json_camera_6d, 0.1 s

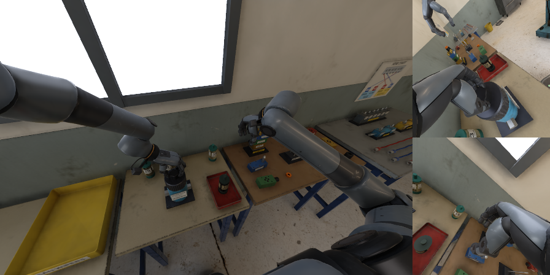R 175 0 589, 1 77 64, -30 -61 73, 51, tips 17 13 123, 27 81 124, 6 81 124, -16 81 121. L -141 158 600, 0 76 65, -96 19 -22, 30, tips 17 -23 123, 26 -69 124, 6 -71 125, -14 -64 120. Base. Camera 687, 0 -76 -64
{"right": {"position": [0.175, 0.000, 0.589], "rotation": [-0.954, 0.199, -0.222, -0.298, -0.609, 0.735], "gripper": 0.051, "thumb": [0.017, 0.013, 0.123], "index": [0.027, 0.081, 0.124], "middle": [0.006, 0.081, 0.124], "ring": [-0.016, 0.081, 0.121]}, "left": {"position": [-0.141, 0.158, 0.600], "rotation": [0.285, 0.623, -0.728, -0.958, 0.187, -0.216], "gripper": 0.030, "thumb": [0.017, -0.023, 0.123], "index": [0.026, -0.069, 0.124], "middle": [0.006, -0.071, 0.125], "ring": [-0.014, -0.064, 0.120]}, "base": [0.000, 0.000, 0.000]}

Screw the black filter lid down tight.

{"right": {"position": [0.175, 0.001, 0.589], "rotation": [-0.954, 0.199, -0.223, -0.298, -0.609, 0.735], "gripper": 0.051, "thumb": [0.017, 0.013, 0.123], "index": [0.027, 0.081, 0.124], "middle": [0.006, 0.082, 0.124], "ring": [-0.016, 0.081, 0.121]}, "left": {"position": [-0.141, 0.160, 0.602], "rotation": [0.076, 0.649, -0.757, -0.997, 0.051, -0.056], "gripper": 0.016, "thumb": [0.023, -0.065, 0.105], "index": [0.024, -0.045, 0.116], "middle": [0.006, -0.056, 0.120], "ring": [-0.014, -0.064, 0.121]}, "base": [0.000, 0.000, 0.000]}
